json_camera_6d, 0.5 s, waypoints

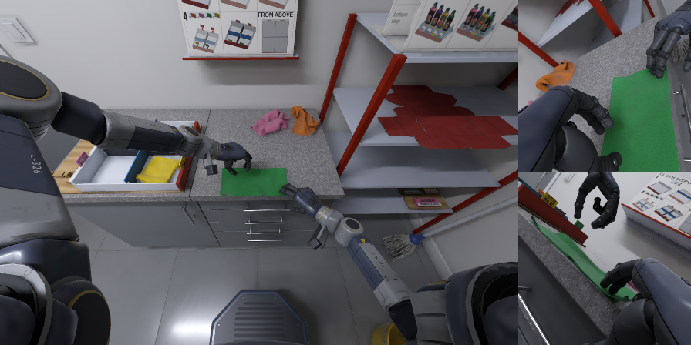R 114 106 740, -46 6 89, -49 -85 -20, 73, tips 15 3 124, 24 91 125, 6 91 125, -10 40 66, -21 39 60. L -69 -11 703, 12 56 82, -88 45 -18, 29, tips 15 -24 125, 24 -69 125, 7 -69 125, -10 -40 66, -21 -39 59. Base. Head 0 52. Camera 633, 0 -61 -79
{"right": {"position": [0.114, 0.106, 0.740], "rotation": [-0.743, 0.525, -0.414, -0.490, -0.849, -0.198], "gripper": 0.073, "thumb": [0.015, 0.003, 0.124], "index": [0.024, 0.091, 0.125], "middle": [0.006, 0.091, 0.125], "ring": [-0.010, 0.040, 0.066], "little": [-0.021, 0.039, 0.060]}, "left": {"position": [-0.069, -0.011, 0.703], "rotation": [0.466, 0.700, -0.541, -0.877, 0.448, -0.176], "gripper": 0.029, "thumb": [0.015, -0.024, 0.125], "index": [0.024, -0.069, 0.125], "middle": [0.007, -0.069, 0.125], "ring": [-0.010, -0.040, 0.066], "little": [-0.021, -0.039, 0.059]}, "base": [0.000, 0.000, 0.000], "head": [0.000, 0.908]}

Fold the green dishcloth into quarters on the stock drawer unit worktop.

{"right": {"position": [0.113, 0.121, 0.729], "rotation": [-0.743, 0.525, -0.415, -0.491, -0.849, -0.195], "gripper": 0.072, "thumb": [0.015, 0.003, 0.124], "index": [0.024, 0.089, 0.126], "middle": [0.006, 0.089, 0.125], "ring": [-0.010, 0.040, 0.066], "little": [-0.021, 0.039, 0.059]}, "left": {"position": [-0.069, -0.011, 0.703], "rotation": [0.466, 0.700, -0.542, -0.877, 0.448, -0.176], "gripper": 0.029, "thumb": [0.015, -0.025, 0.125], "index": [0.024, -0.069, 0.125], "middle": [0.007, -0.068, 0.125], "ring": [-0.010, -0.040, 0.066], "little": [-0.021, -0.039, 0.059]}, "base": [0.000, 0.000, 0.000], "head": [-0.001, 0.907]}
